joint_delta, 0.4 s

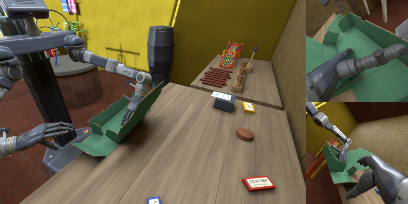R joints 70 55 -66 72 130 -70 -79, 541 -269 878, 37 64 -67, 34 58 74, 96, tips 15 -12 123, 21 106 124, 5 106 125, -12 107 122, -28 104 102. L joints 3 82 -63 15 89 -86 -85, 648 95 786, 3 17 -98, 7 98 17, 96, tips 122 -1 31, 27 -144 96, 5 -156 99, -18 -145 97, -39 -123 85. Torso joints 437. Base. Camera 1078 -469 1334, -41 74 -53, 87 49 1

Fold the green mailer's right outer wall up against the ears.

R420405530394568469341500t500500500i500500500m500500500r500500500l500501499 L480502482479480502509500t500500500i500499500m497515515r500500500 B500500500
